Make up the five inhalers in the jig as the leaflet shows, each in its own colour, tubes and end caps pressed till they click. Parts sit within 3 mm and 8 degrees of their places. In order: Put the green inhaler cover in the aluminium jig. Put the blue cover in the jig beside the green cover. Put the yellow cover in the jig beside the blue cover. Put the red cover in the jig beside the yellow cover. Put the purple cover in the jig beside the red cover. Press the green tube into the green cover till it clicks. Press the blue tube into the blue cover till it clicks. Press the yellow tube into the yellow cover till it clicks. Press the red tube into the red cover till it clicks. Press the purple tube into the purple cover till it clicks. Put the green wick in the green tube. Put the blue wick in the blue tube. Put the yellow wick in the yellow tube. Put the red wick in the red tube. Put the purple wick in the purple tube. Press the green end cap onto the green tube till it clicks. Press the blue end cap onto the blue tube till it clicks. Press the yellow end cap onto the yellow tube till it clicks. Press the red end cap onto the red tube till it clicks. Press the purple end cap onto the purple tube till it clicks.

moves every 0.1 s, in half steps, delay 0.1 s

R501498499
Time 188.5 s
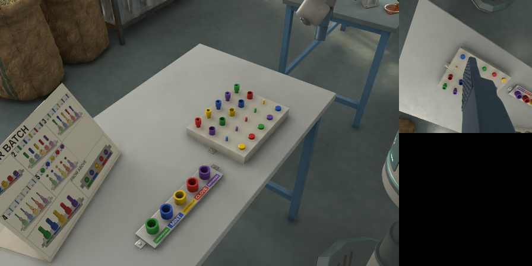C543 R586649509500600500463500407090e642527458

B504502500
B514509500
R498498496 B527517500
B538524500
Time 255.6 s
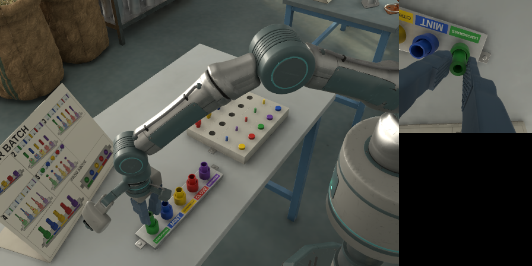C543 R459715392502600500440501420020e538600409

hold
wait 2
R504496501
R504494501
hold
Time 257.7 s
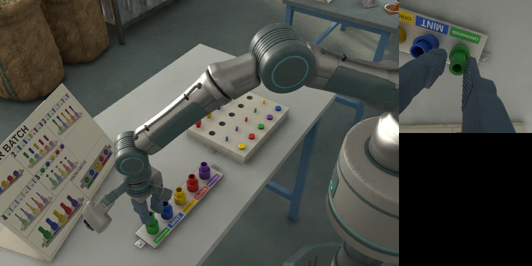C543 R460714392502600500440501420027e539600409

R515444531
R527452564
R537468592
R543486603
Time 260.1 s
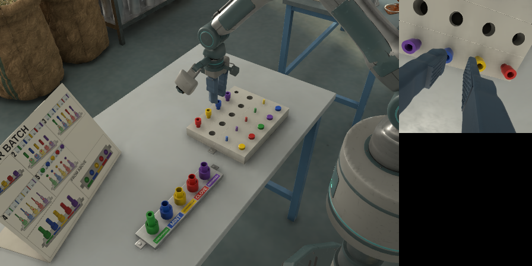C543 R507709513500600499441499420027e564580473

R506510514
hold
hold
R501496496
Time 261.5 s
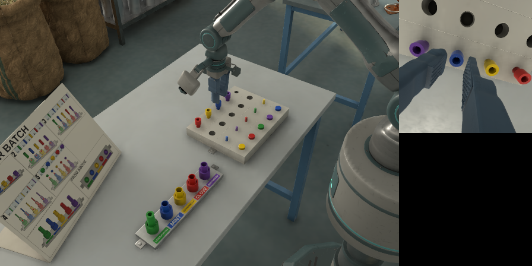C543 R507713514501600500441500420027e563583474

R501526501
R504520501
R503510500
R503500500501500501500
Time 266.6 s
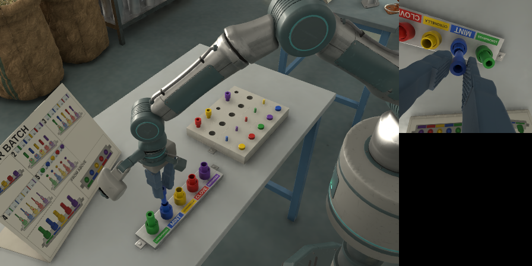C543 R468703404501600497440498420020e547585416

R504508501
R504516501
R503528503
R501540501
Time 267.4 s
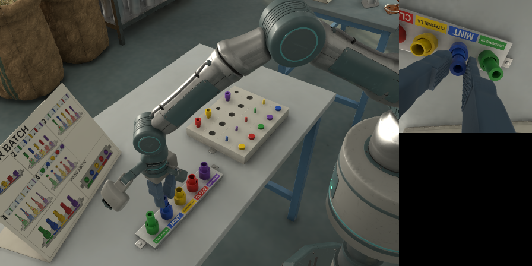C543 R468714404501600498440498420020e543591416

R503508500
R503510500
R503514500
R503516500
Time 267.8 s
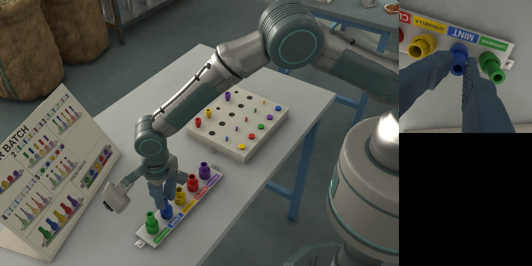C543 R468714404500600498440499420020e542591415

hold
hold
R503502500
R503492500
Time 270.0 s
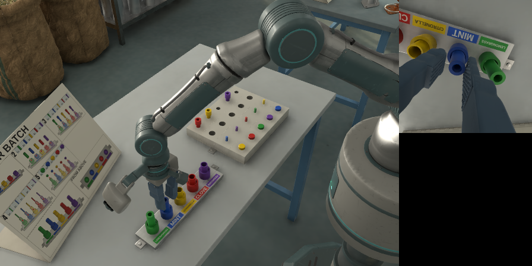C543 R468715404500600497440498420028e543590416

hold
hold
hold
R500476500
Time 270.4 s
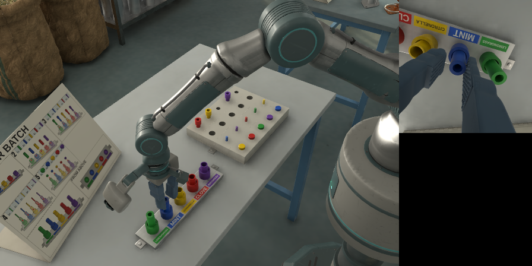C543 R468714404500600497440498420028e543590416

R502456504
R511446529500500500500
R523454563
R528470590
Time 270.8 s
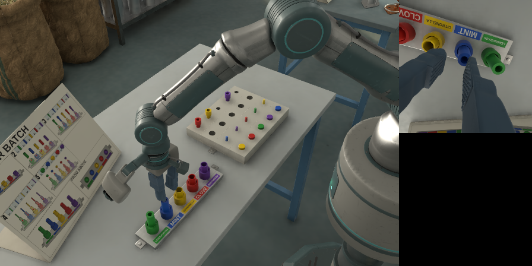C543 R470705410500600497440498420028e547584420

R533488602
R536500605501500499500
R537502606
R536500608503500500500
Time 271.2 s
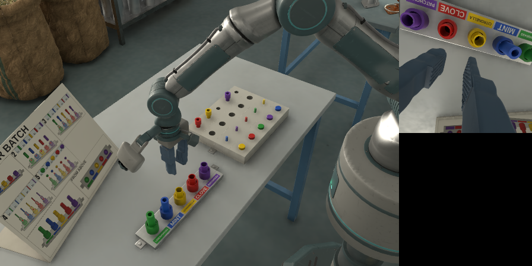C543 R477705432500600497440498420028e550579431

R536500608
R537502606503500500500
R536502608
R536500608
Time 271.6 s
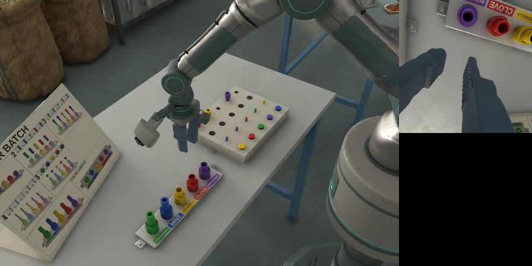C543 R484706455500600498440499420028e554577442

R534500607503500500500
R536502605
R536502605
R536502608
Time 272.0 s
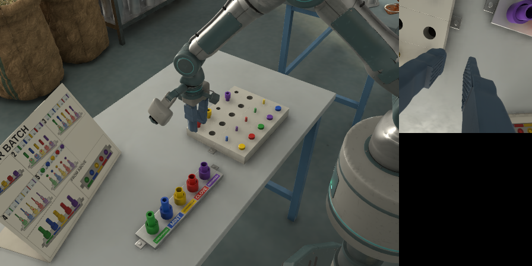C543 R491706478500600499441499420028e557577454

R534502607
R531506595503500500500
R529512580
R520516555
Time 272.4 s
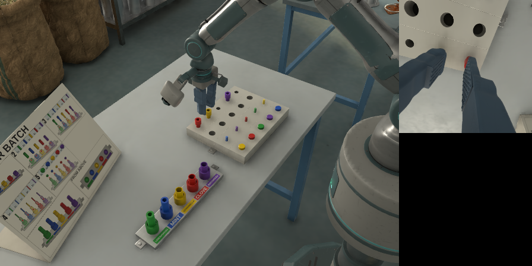C543 R497708498500600499441499420028e560580465

R511516532
R505510513
hold
hold
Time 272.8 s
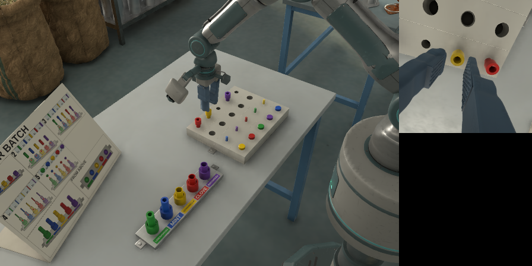C543 R498711503500600499441500420028e559582468

hold
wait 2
R501498496
hold
hold
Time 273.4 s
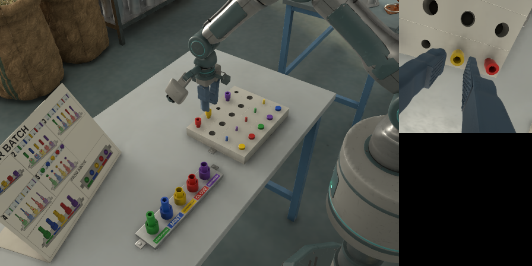C543 R498711502500600500441500420028e559582467

hold
R501508499
R501520499
R503528500
R504528501
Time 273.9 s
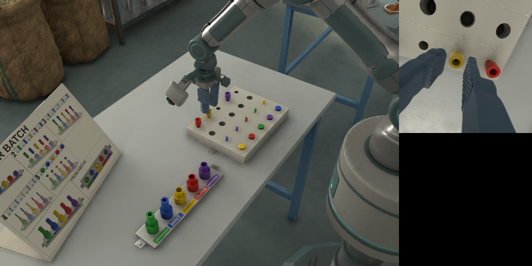C543 R498715502500600500441500420028e558584468

R504520501
R503510500
R503500500
hold
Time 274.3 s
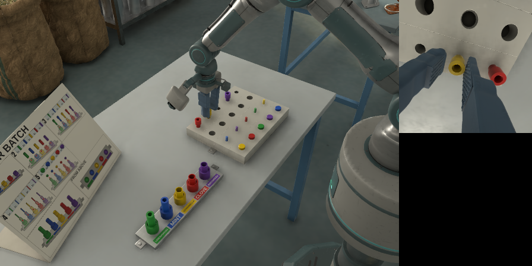C543 R498718503500600500441500420028e557586469

R501498499500500500482
R501498499
hold
hold
hold
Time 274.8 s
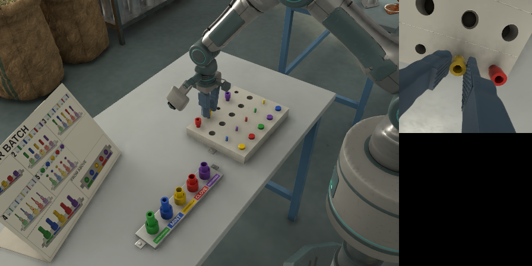C543 R498718503500600499441500420020e557586469

hold
R501484499
R501466499
R501440496
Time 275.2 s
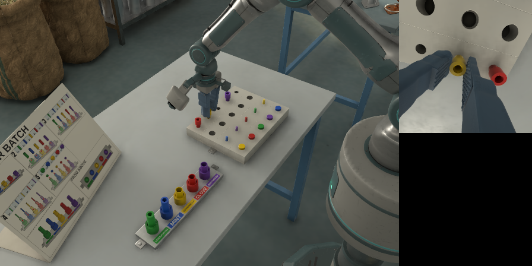C543 R498716503500600500441500420020e558584468

R501424490
R493424463
R485436434
R478458410
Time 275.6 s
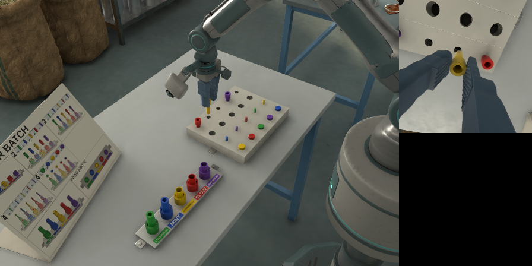C543 R497702498500600500440500420020e562575462

R477478399
R477494393
R474498393
R476498395
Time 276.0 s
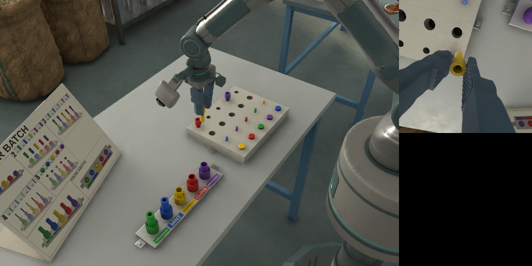C543 R493698480500600500440501420020e561573453

R476498395497500500500
R476498395
R476500395
R477498396
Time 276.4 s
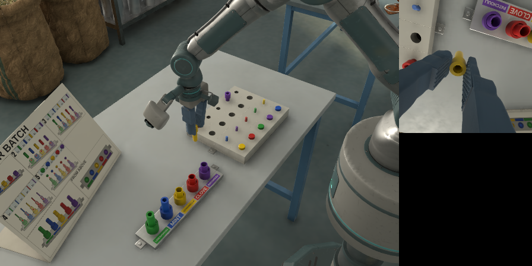C543 R487698455501600500440500420020e558572440

R477498396
R477498396497500500500
R477500396
R479502406
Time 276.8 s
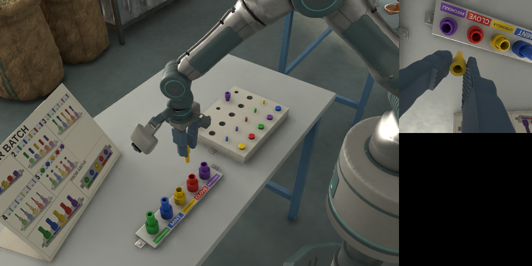C543 R482699435501600500440500420020e556574431

R482504420
R487508444
R495510465
R500506486
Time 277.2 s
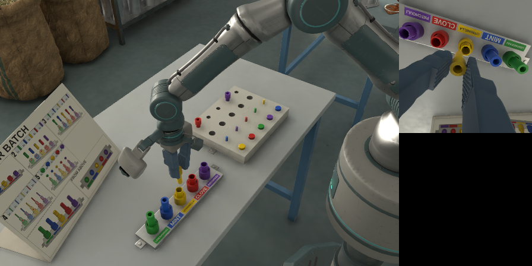C543 R478700418501600499440500420020e553577423

hold
hold
hold
R503498500
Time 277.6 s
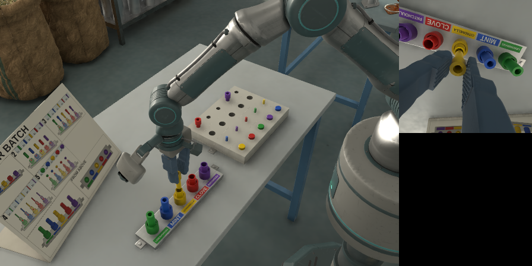C543 R478701416501600499440500420020e552577422

hold
hold
R503498503
hold
hold
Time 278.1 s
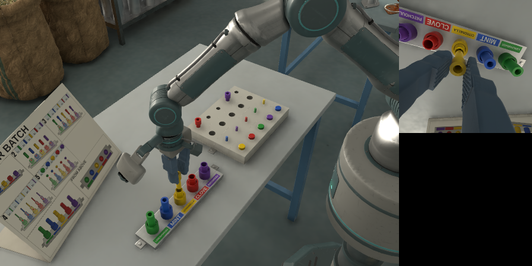C543 R478701416501600499440500420020e552577422

hold
R503504503499500501500
R503512503497500503500
R503518503
R503520500
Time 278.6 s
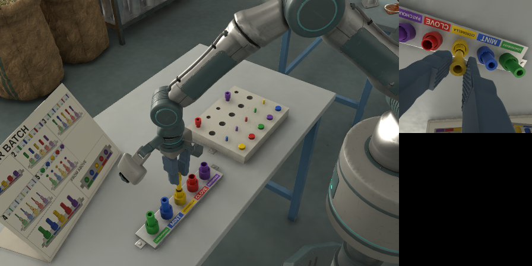C543 R478704416500600498440498420020e551578422

R503530500
R503538500
R501538501
R501530501
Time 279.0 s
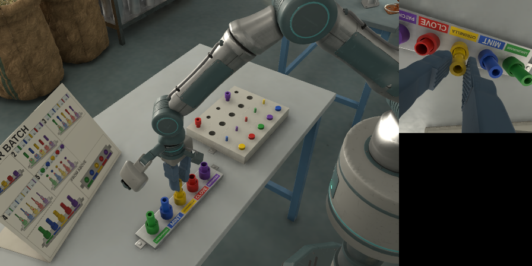C543 R477712416500600498440498420020e548582422

R504520501
R504512501
R503508500
R503512500
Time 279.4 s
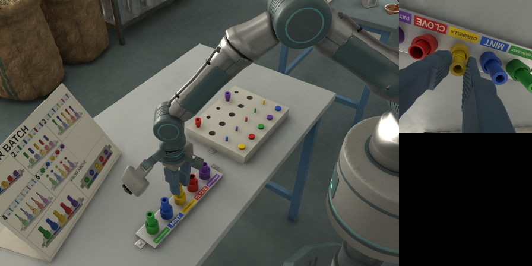C543 R477714416500600498440498420020e547584422

R504514501
R504516501
R504516501
hold
hold
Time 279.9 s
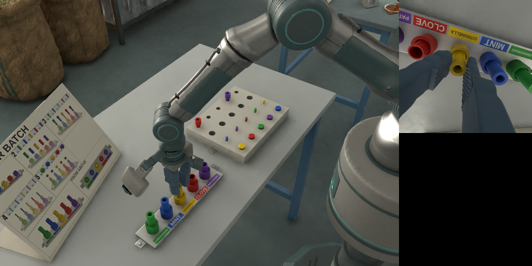C543 R477715416500600498440498420020e546585422

R504504501
R504494501
R504492501
hold
hold
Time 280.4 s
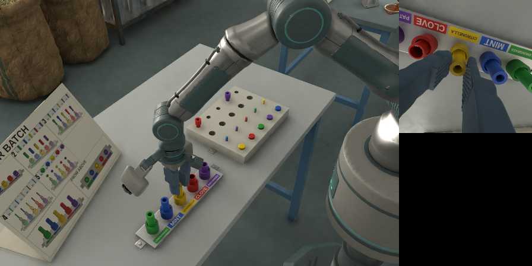C543 R477714416500600498440498420020e547584422

hold
R503496500
hold
R503494500
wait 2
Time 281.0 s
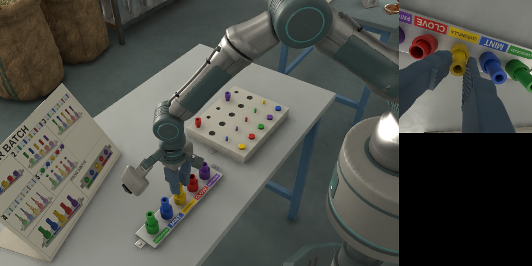C543 R478714416500600498440498420020e547583422

hold
R503500503
R503502503500500500510
R503502500500500500507
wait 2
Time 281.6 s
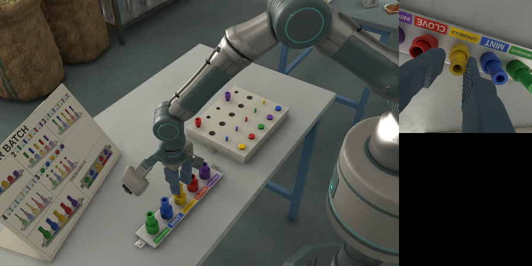C543 R478714416500600498440498420030e547584422

hold
hold
R501478501
R502458504
R506448528
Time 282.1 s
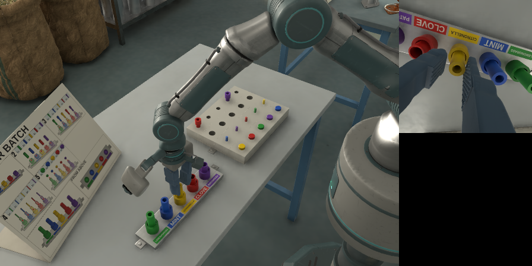C543 R477712416500600498440498420027e548582422

R513454559
R517470587
R518488600
R519498606503500500500
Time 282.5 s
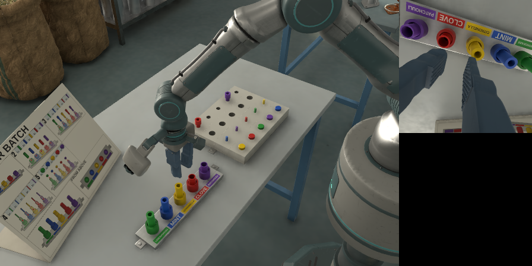C543 R479705427500600497440498420027e552577428

R519502606
R521502605
R521502605
R520502607503500500500
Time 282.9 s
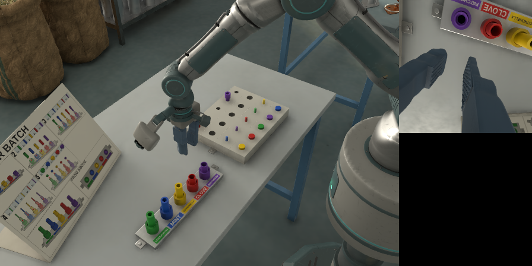C543 R483705452500600498441498420027e554577442

R519502606
R519504606
R520504604
R518508594503500500500
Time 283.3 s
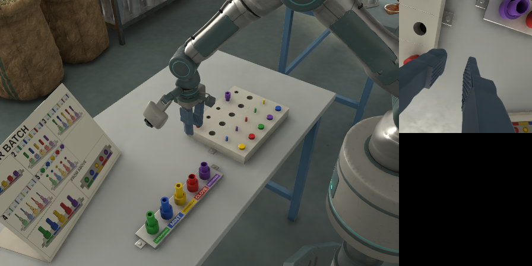C543 R487706474500600499441499420027e555579454

R516512579
R511516555
R508516532
R505510513
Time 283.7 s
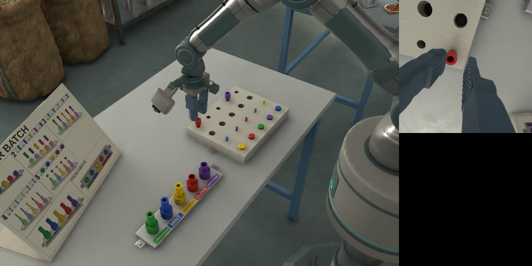C543 R489709489500600499441499419027e555582460

hold
hold
hold
hold
R501498499
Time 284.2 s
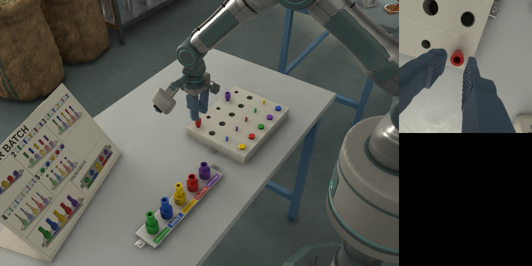C543 R489711490500600500441500420027e555583461

hold
R500498497
hold
R501498499
hold
R503500500
R503508500
R503520500
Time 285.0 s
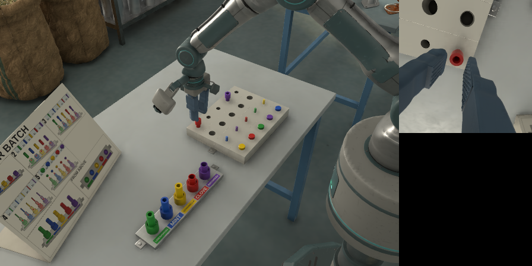C543 R489711490500600500441500420027e555583461

R501528501
R503528503
R503518503
R504510501
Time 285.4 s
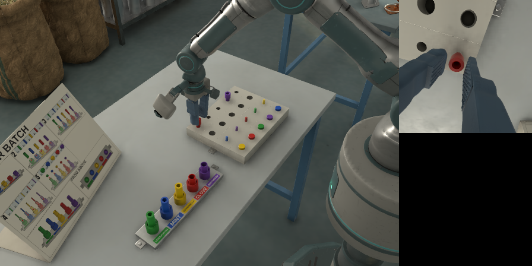C543 R489717491500600500441500420027e552587462

hold
R503498500
hold
R503496500500500500482
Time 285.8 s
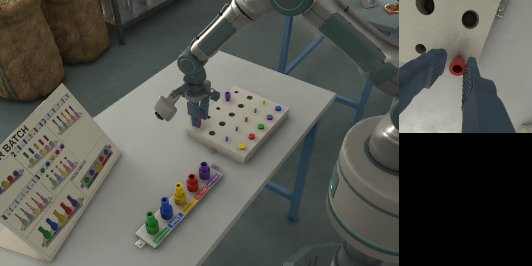C543 R489718491500600500441500420027e552587462

hold
R501498499
hold
hold
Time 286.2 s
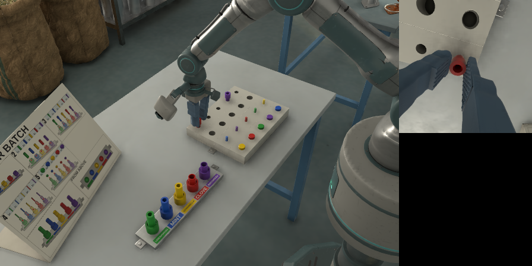C543 R490718491500600500441500420021e552587462

hold
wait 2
R501482499
R501464499
R503440491
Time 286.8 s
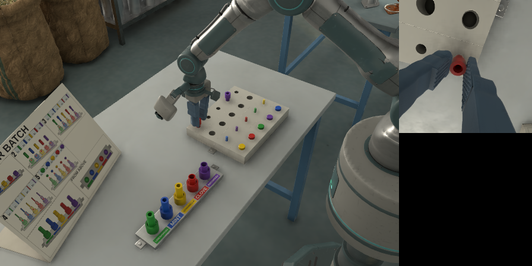C543 R489716491500600500441500420020e554585462

R502428480
R498436443
R497458407
R494476387499500499500
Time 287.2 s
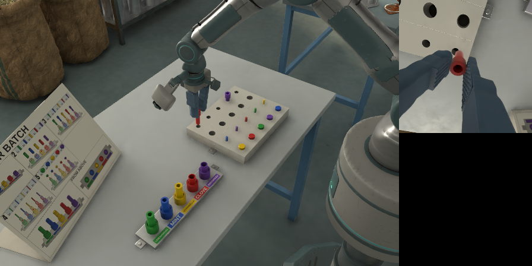C543 R489703483500600500441500420020e558577454

R494486384
R495490383
R497490384
R497488384497500500500
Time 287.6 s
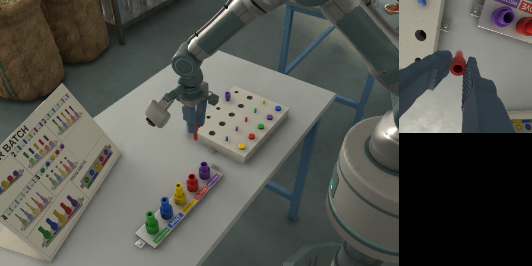C543 R488701459500600500440500420020e558573442

R497490387
R496494397
R497498410497500500500
R498504435
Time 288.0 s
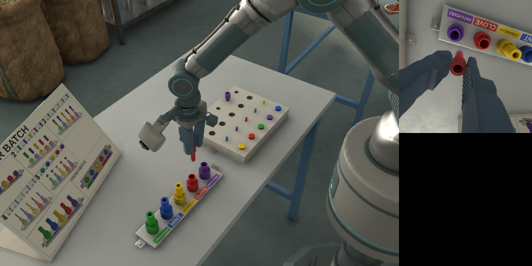C543 R487700438500600499440500420020e558571433

R500508459
R502506483
hold
hold
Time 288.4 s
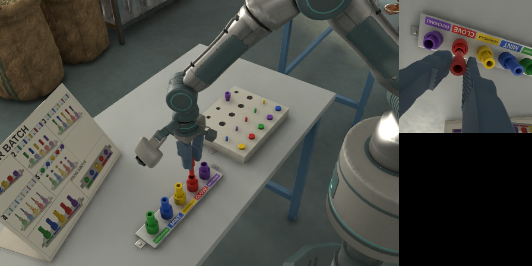C543 R486701428500600498440499420020e557572428

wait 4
R503496503
hold
hold
hold
R501506501
R502514504
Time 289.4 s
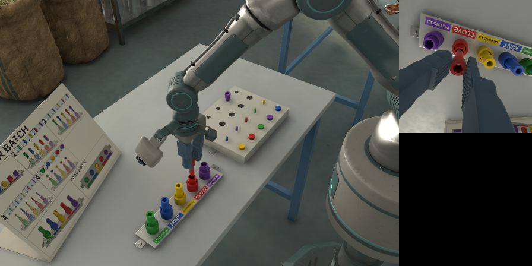C543 R486702428500600498440499420020e557572428

R503518503499500501500
R501518501
R503528500
R503540500
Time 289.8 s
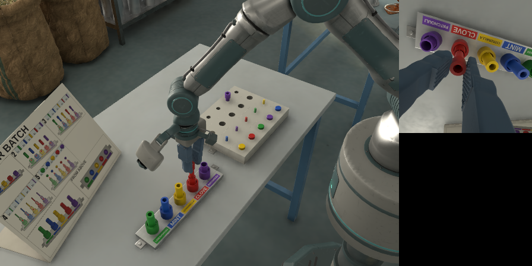C543 R486707429500600498440498420020e554575429

R503540500
R501530501
R503518503
R503512503
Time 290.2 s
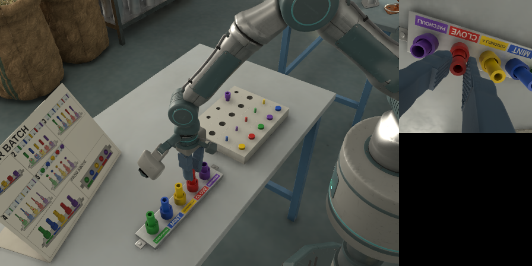C543 R486714428500600498440498420020e551578429

R504508501
R503512500
R503514500
R504516501
